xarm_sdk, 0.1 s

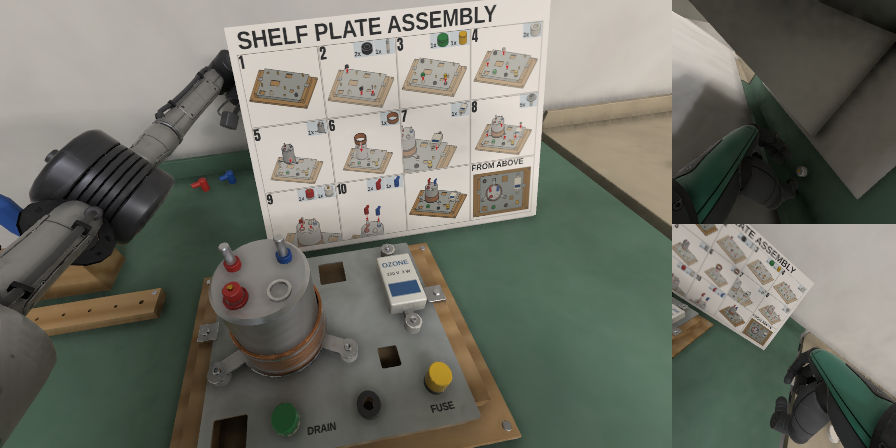R 428 -332 276, 0 0 -100, 94 34 1, 10, tips 18 29 107, 17 65 108, 6 44 74, -10 40 66, -22 39 59. L 723 298 53, 22 6 -97, -28 96 0, 28, tips 15 -25 124, 24 -69 125, 6 -69 125, -10 -40 66, -21 -40 59. Base. Head 16 34. Camera 178 24 417, 66 23 -72, 27 -96 -6
right.set_servo_cartesian([428.1, -332.0, 276.3, 179.7, -0.1, 110.1])
right.set_gripper_position(92)
right.move_thumb(17.6, 29.0, 106.6)
right.move_index(17.5, 65.3, 108.3)
right.move_middle(6.3, 43.5, 74.0)
right.move_ring(-10.0, 40.0, 65.9)
right.move_little(-21.7, 39.1, 59.1)
left.set_servo_cartesian([722.9, 297.8, 52.8, -179.8, 13.4, -163.5])
left.set_gripper_position(251)
left.move_thumb(14.5, -25.3, 123.9)
left.move_index(23.5, -68.5, 125.3)
left.move_middle(5.9, -68.8, 125.1)
left.move_ring(-10.1, -40.4, 65.7)
left.move_little(-21.2, -39.5, 59.4)
base.move(0.0, 0.0, 0.0)
head.move(16.0, 34.1)

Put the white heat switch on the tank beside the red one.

right.set_servo_cartesian([427.8, -331.6, 276.5, 179.7, -0.1, 110.1])
right.set_gripper_position(93)
right.move_thumb(17.7, 28.6, 106.6)
right.move_index(17.5, 64.6, 108.2)
right.move_middle(6.3, 43.7, 73.8)
right.move_ring(-10.1, 39.8, 65.5)
right.move_little(-21.2, 39.7, 58.6)
left.set_servo_cartesian([723.4, 297.9, 48.0, -179.8, 13.8, -163.5])
left.set_gripper_position(250)
left.move_thumb(14.6, -25.2, 124.0)
left.move_ring(-10.1, -40.3, 65.7)
left.move_little(-20.9, -39.5, 59.5)
base.move(0.1, 0.0, 0.0)
head.move(16.1, 34.1)
